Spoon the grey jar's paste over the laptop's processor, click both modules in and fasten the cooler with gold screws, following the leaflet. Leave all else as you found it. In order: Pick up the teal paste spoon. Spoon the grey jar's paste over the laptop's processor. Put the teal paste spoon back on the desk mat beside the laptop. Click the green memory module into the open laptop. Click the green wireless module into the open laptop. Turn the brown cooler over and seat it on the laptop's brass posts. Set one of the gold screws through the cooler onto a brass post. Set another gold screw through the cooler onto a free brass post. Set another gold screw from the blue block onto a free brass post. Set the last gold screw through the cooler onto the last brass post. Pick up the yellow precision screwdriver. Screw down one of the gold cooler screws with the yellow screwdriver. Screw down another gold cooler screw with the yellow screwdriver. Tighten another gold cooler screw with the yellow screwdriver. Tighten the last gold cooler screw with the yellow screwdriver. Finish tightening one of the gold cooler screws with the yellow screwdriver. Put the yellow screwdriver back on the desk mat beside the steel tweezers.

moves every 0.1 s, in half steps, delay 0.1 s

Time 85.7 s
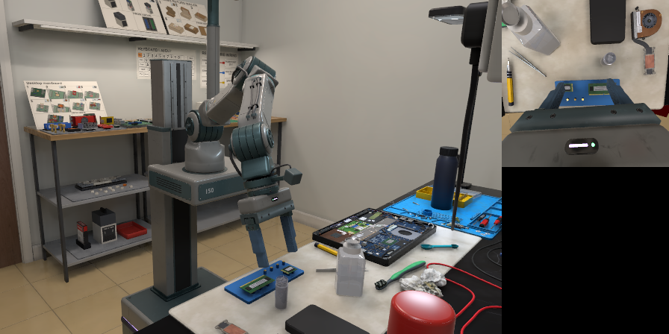C513 R518589421523595480432500426081e508501518

R476542475502504503500
R494530492
hold
hold
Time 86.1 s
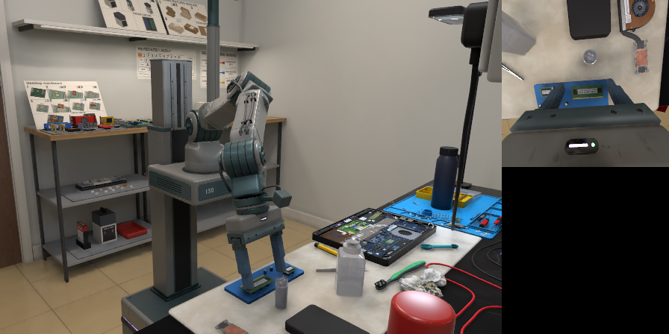C513 R513595416520596481430500428081e505511511

hold
R498510501
R494518502
R494520499
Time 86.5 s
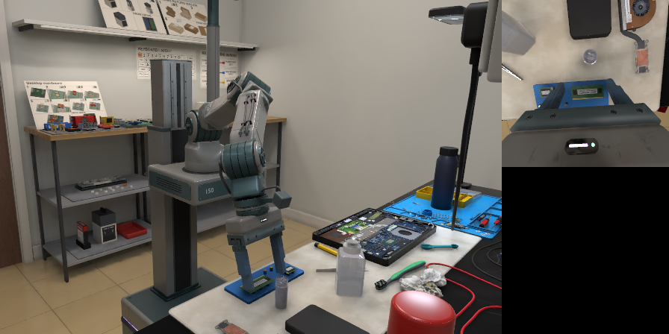C513 R513597416520596481430500428081e505512511

R497514499e507512500
R500508500e507506503
hold
hold
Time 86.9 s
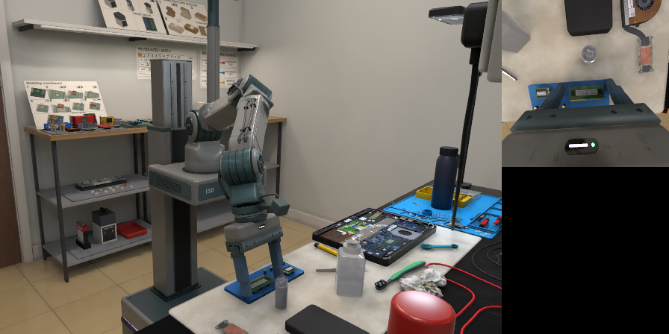C513 R513599416520596481430500428081e505514511

R500500500500500500497
R500500500500500500496
hold
R500500500500500500497
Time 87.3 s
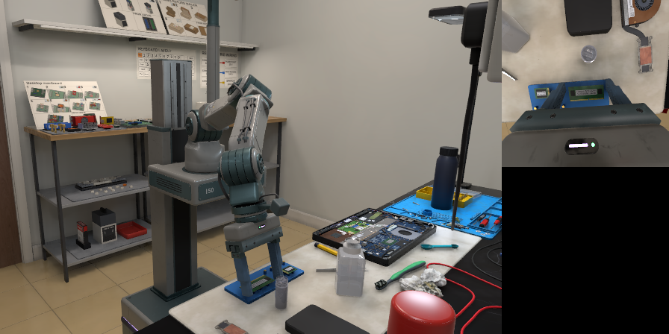C513 R512599416520596481430500428077e505513511

hold
R500500500500500500497
hold
R500500500500500500497
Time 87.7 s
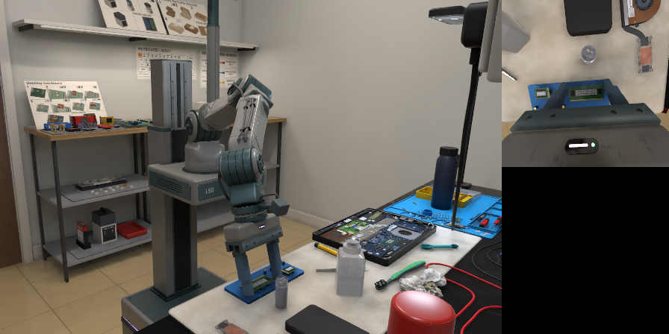C513 R512599416520596481430500428071e505513511

hold
hold
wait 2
R514476510497500499500
R529454521496500498500
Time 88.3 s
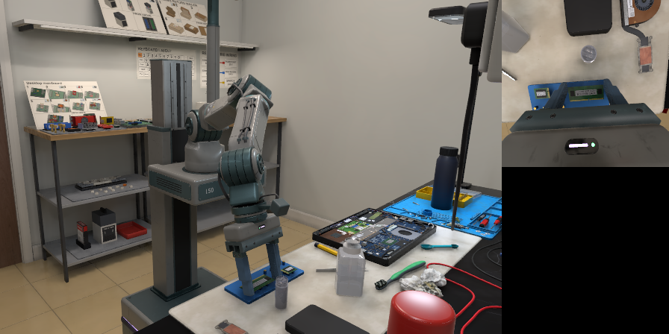C513 R512599416520596481430500428069e505513511

R557450541494500495500
R576468557494500492500
R590478567494500492500
R590478567493500493500
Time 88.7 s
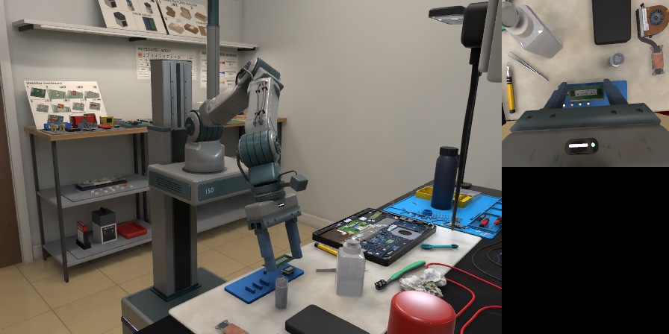C513 R526591426524594477430500428069e511502519

R590480564493500493500
R591484566493500493500e539462563
R591490566493500493500e536468563
R591492566492500491500e531472559
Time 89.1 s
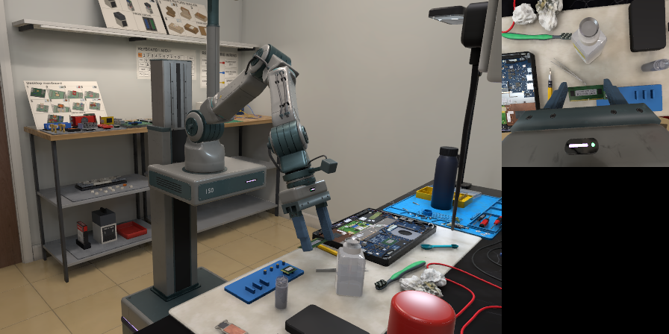C513 R545587440529591471430500429069e520492532

R591496566492500491500
R590500567493500493500
R591506566493500493500
R591510566493500493500
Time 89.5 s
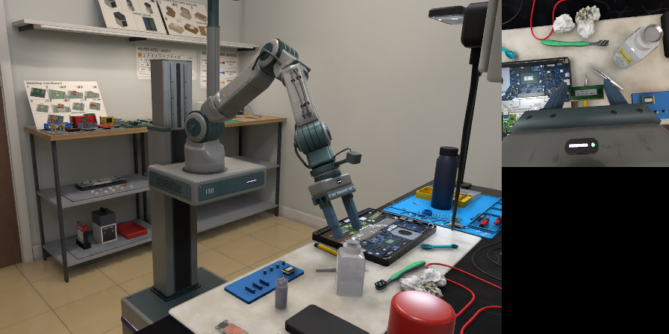C513 R564587454534587466430499429069e526487544

R590512567492500491500
R589514565492500491500
R580518559493500493500
R568522550494500495500
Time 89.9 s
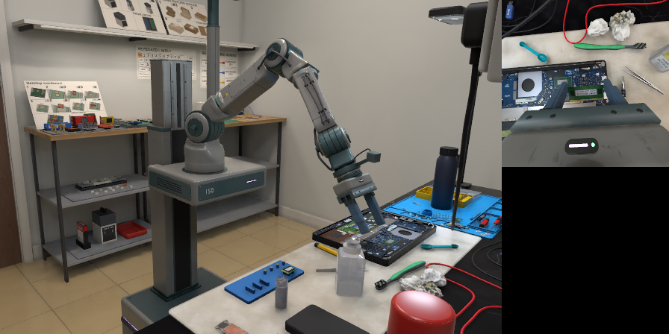C513 R583589467539583460430499429069e530486553

R545532534
R524538520
R510526508
hold
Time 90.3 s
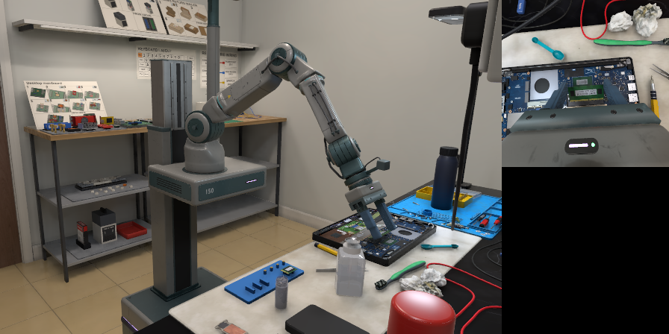C513 R591595474541581459430499429069e534488554

hold
hold
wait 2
R500506500502500499500
R503510501
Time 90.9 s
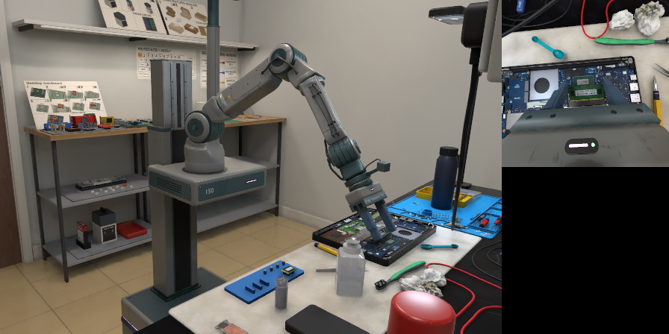C513 R592596474541581459430499429069e534489554

R500510500
R498506504e498498497
R493502507e495494496
R493500507500500500506e492492496
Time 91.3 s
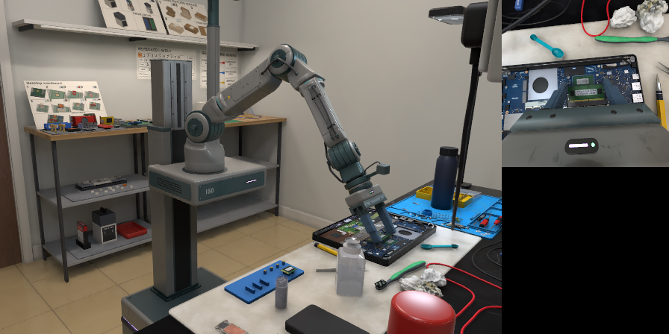C513 R592598474541581459430500429070e533489552

R495502506e493496497
Re497498499
hold
hold
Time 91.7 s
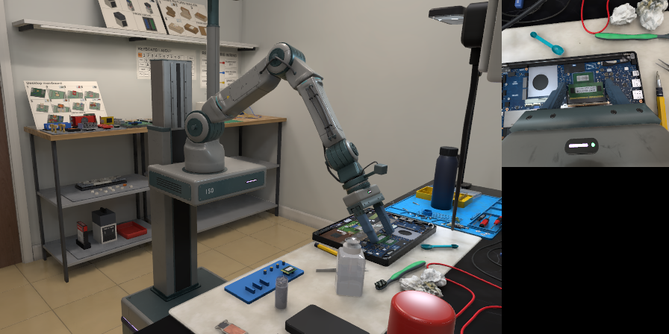C513 R591598475541581459430500429076e532488552

hold
R507492495503500501500
R510486490505500504460e524512525
R515490487507500507460e531524525
R514498485507500507460e534534521
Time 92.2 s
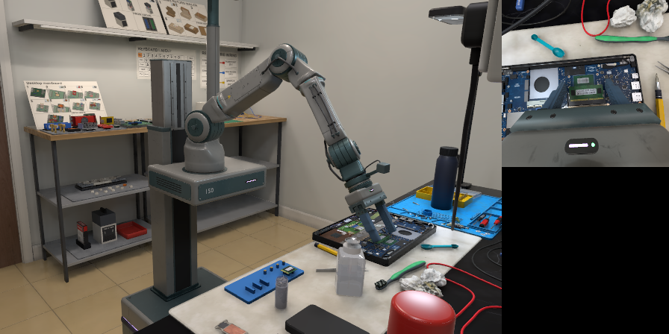C513 R592597474540583461430500429062e535490554

R509504492506500505465
R503500498
hold
R499500498
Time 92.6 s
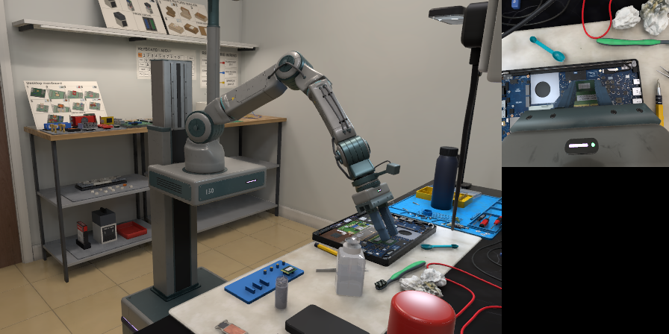C513 R594597472537586464430500429032e540495557

R500508500
R498514501
R497512502
R496506505
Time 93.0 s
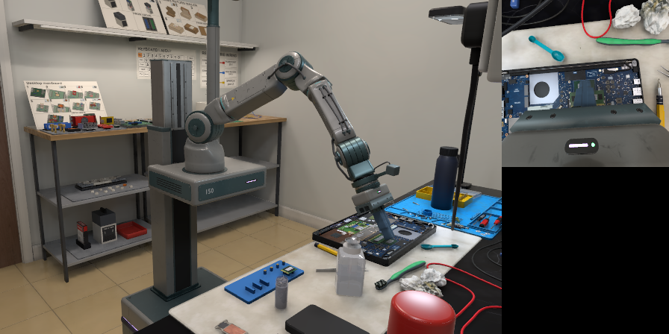C513 R594598472537586464430500429000e540495557

R496502505
R495502506
R493502505
R493500505
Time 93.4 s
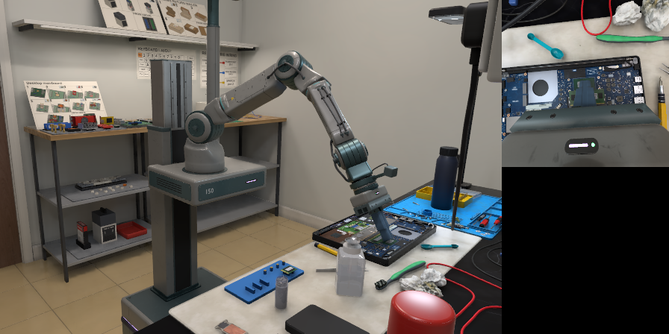C513 R593599473537586464430500429000e539494556

R493496505
R496494505
R499500503
R500508500
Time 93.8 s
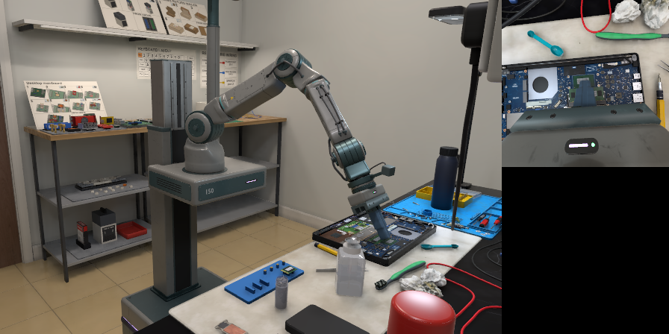C513 R592598474537586464430500429000e538493557

hold
R499502498500500500530
R499496498
R499486498
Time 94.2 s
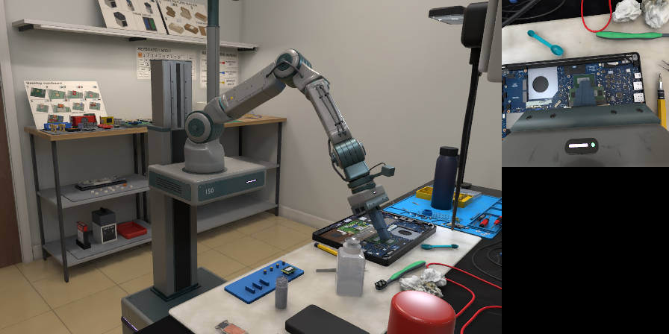C513 R592599474537586464430500429000e538493556

R497474499
R499470503
R499480503
hold
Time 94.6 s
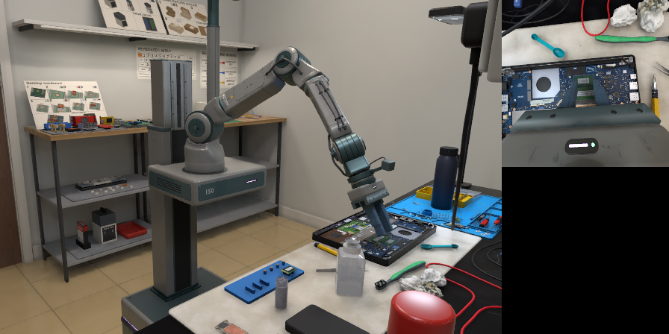C513 R592594474537586464430500429030e538491558

hold
R500500500
R499496498
R492484496500494500500
R484472491499486503500
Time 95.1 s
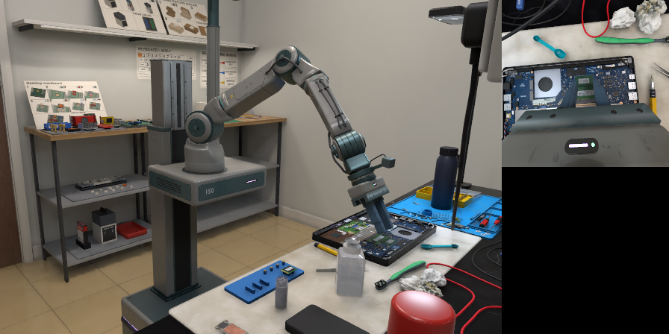C513 R591593474537586464430500429030e537490559

R470474484501474504500
R465484481501466504497
R457492476501464504500
R457492476501462504500
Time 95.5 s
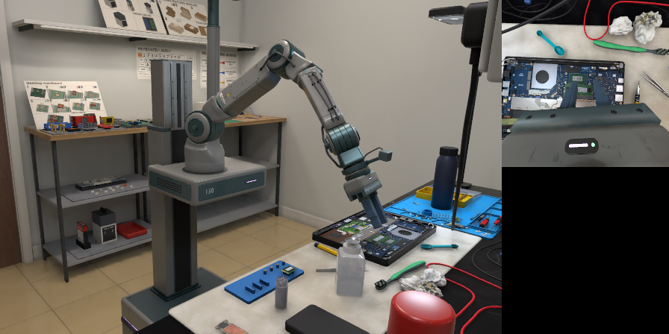C513 R586589472540587471443499418029e531486553

R457492476503462505500
R457492476503462505500
R456494479501462504500
R456494479501462504500
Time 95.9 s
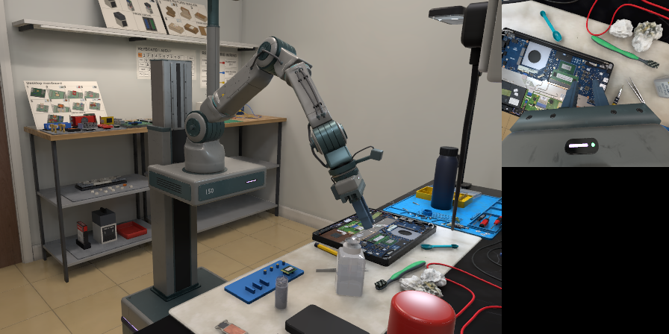C513 R577587467544588484467499405027e523485544

R455494477501462504500
R457496476501462504500
R458496478501462504500
R458496478502462506500
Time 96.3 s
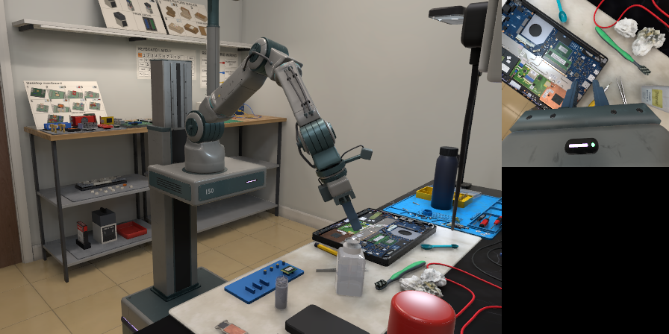C513 R569586463544590495492498400027e517487536

R458498478502464506500
R457502476502464506500
R447502469499462506500
R433504459497462507500
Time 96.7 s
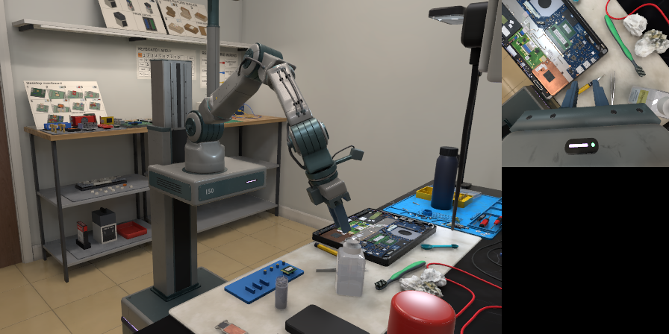C513 R559586457540591509522500403027e513492528

R428508452496464508500
R429512449494464509500
R430514451494464509500
R431516453494464509500
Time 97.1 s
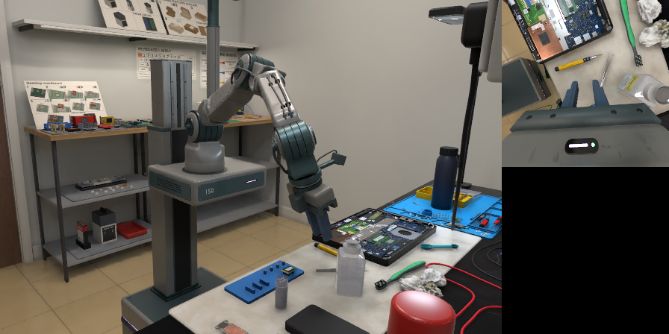C513 R545587448531594516548499412027e508500519

R438518455494466509500
R446520460496470508500
R465528473499480506500
R483536485499492503500
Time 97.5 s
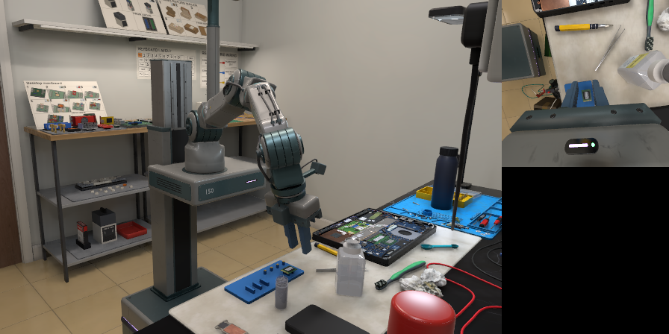C513 R531591438521596519568500427027e502511511

R495526496
hold
R500500500
hold
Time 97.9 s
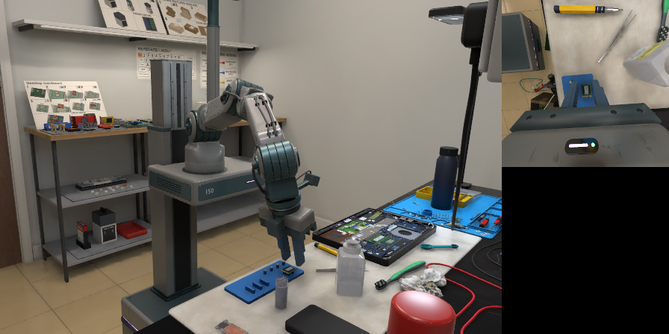C513 R529596437519596520571500430027e501515508

R500502500
R500510500
R502520499
R502522499
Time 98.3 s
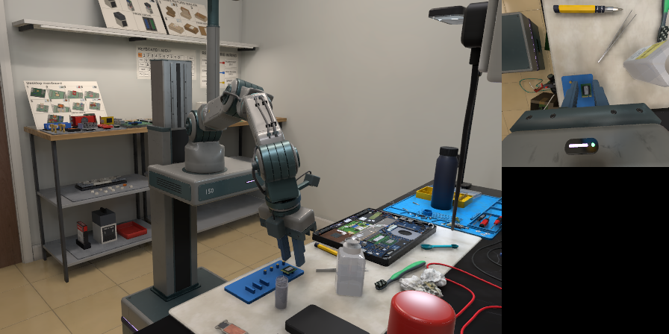C513 R529596437519596520571500430027e501516508

R500516500
hold
R500504500
hold
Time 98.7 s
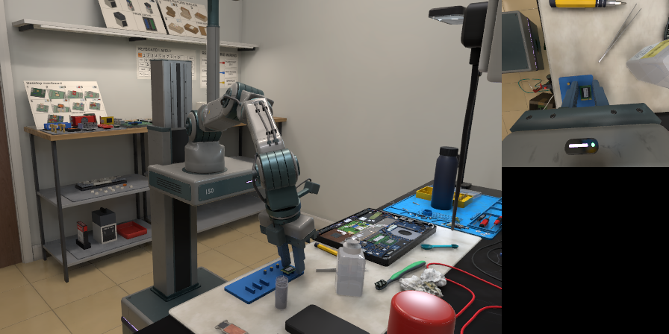C513 R529600437519596520571500429027e501518508

R500500500500498500497
R501500502500498500496
R499500503500500500497
hold
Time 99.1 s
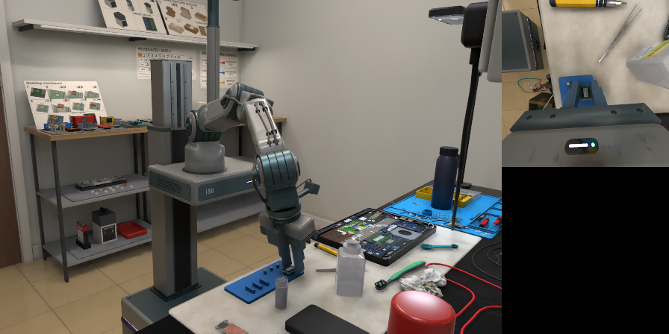C513 R529600437519596520572500430023e501518508

R500498500500500500497
hold
hold
R500500500500500500496
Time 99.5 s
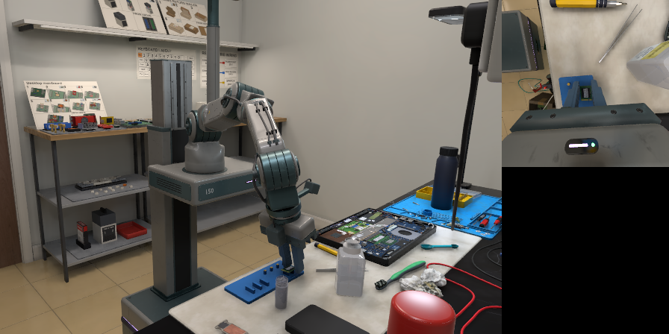C513 R529600437519596520571500430021e501518508

R500500500500500500508
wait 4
R508476509
R522456521501500497500
R546456546502500496500e529446531
R566474564505500494500e539450539
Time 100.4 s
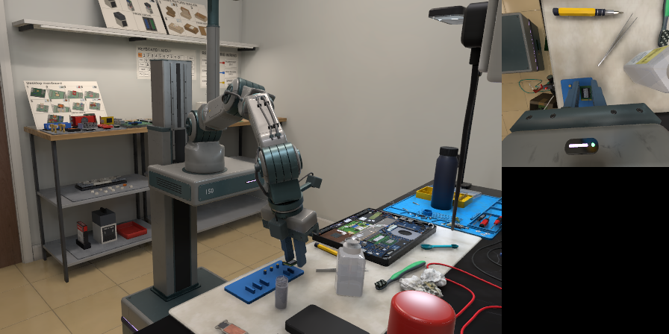C513 R530597438519596520571500430021e502513510

R577482573508500494500
R575482574508500494500
R575482574507500493500
R575482574507500493500
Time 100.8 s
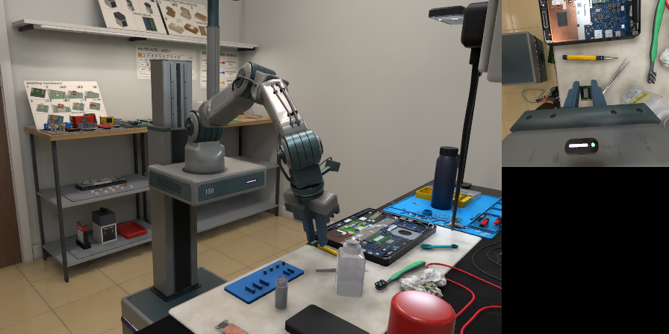C513 R546591453524594524571500430021e510503518

R577484573507500493500
R580488571507500493500
R582492570507498493500
R582494567508500494500
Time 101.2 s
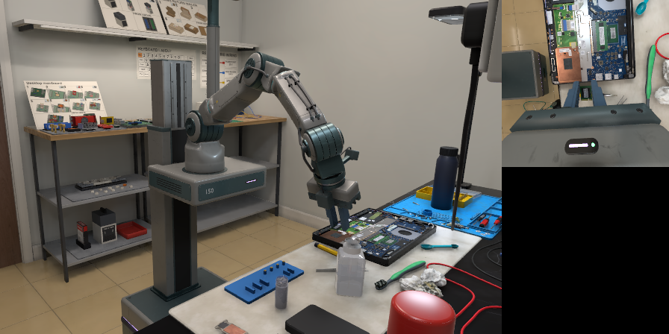C513 R562588468529591529571500430021e516497526

R586498565508500494500
R587502564507500493500
R588504561507500493500
R587506559507500493500
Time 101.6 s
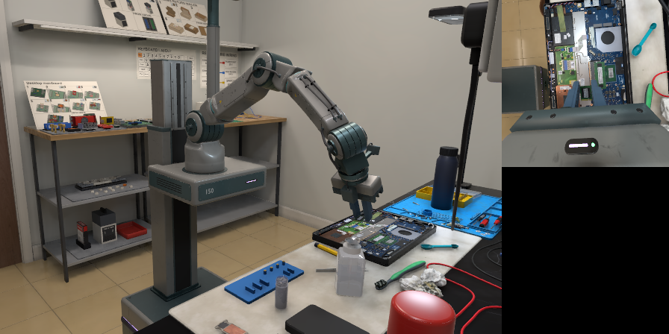C513 R580587482532588534571500430021e522496531

R587508556507500493500
R590510557507500493500
R591512554508500494500e540536519
R589512555508500494500
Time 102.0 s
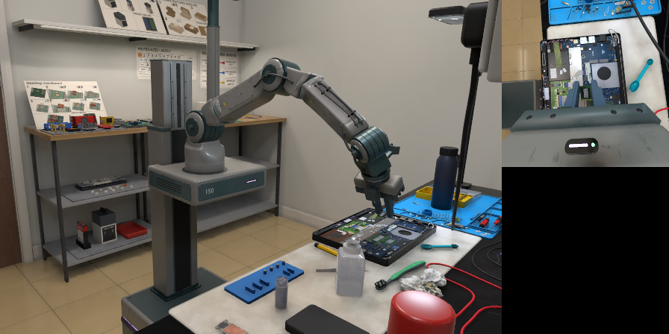C513 R599589494536585538572501430021e528501535

R577514549505500494500
R564518541504500495500
R543530527502500496500
R523538516
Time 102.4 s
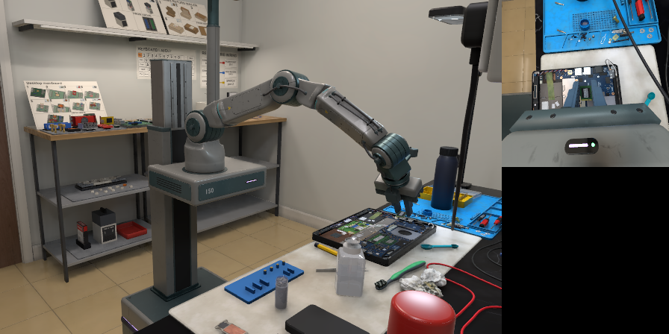C513 R616592505539582542572501430021e536509538

R507524507
R502506503
hold
hold
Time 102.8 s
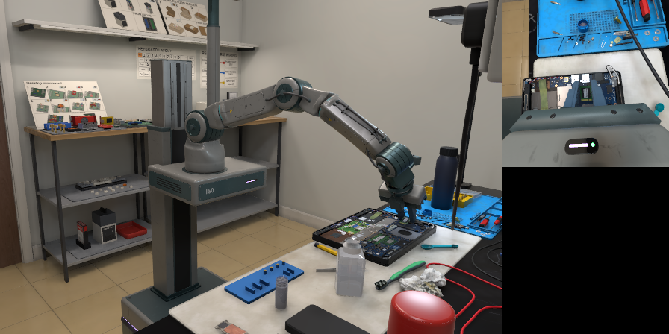C513 R619597507540581542572501430021e538512538

R497504495502502499500
R496506491501502497500
R493508490
R493506493
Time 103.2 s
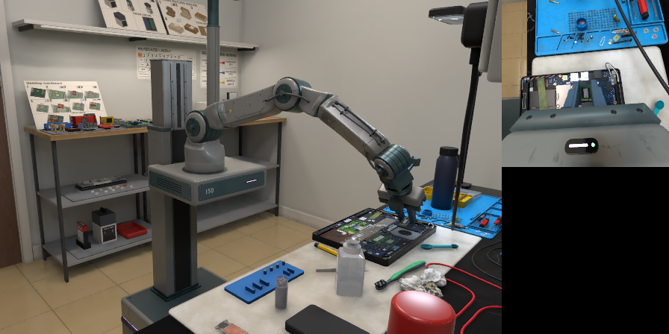C513 R618598506541581542571500430021e537513537

R493502493
R493502493500500500510
R493502493500500500507
hold
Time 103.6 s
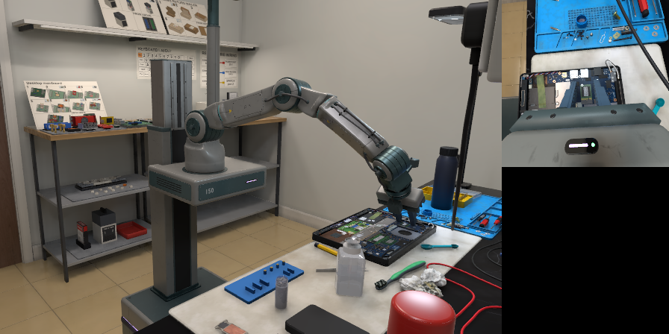C513 R617599505541581542571500430031e537513536

hold
hold
hold
R502492503498500501500
R506484505498500504500
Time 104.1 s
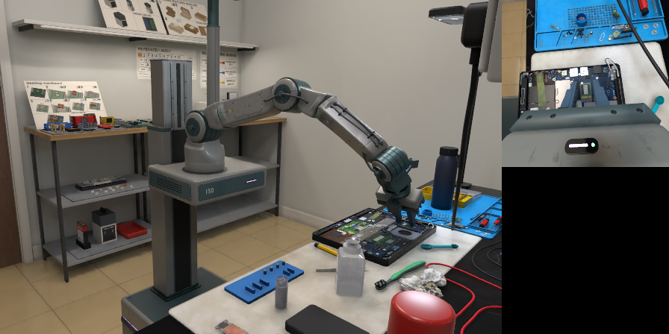C513 R617599504541581542571500430028e536513536

R508486509495500506500
R511496509493500507472
R512502514493500507500
R510504510492500506500
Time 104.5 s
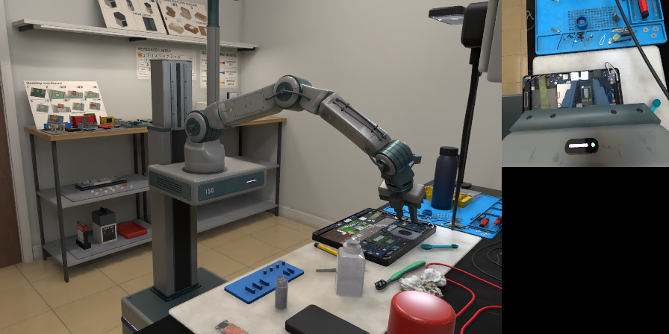C513 R618597506538584540571501430027e538511539

R507506507495500503500
R502510503
R499512498
R498508497
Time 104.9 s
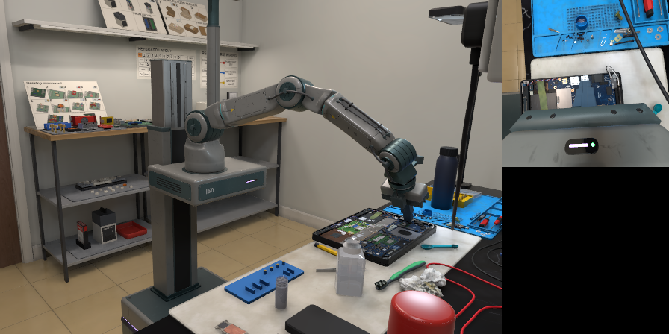C513 R620598507536586536571500430000e540512541

R498504497
R495502496
R494502495
R494502495
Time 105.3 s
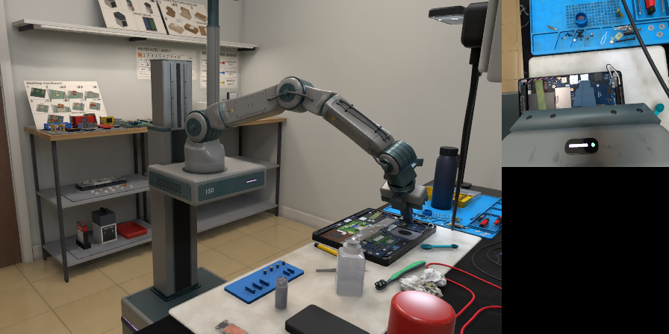C513 R619599507536586537571500430000e540512541

R494502495
R495500496
R498496497
R498490497
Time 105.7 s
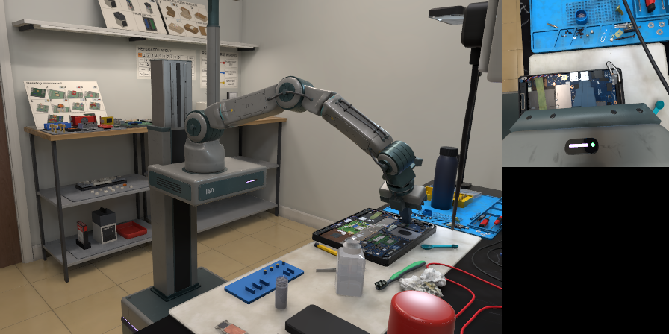C513 R618599506536586537571500430000e539512540

R494492495
R494498495
R497506495
R499508498
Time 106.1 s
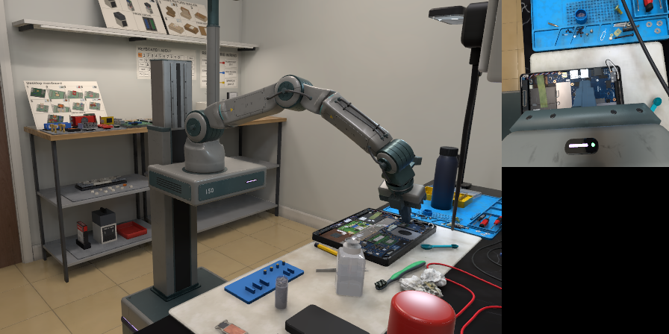C513 R617598505536586536571500430000e539511540

R500506500
R498504501500500500530
R498498501
R498488504
